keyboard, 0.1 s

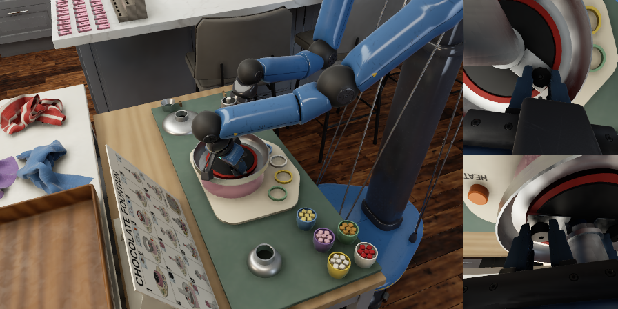R -42 719 918, -35 89 -30, 64 0 -77, 24. L -7 720 803, 30 89 35, 77 0 -64, 24. Base. Camera 835, -2 64 76, 100 3 0

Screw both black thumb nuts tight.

R> z15 L> z15
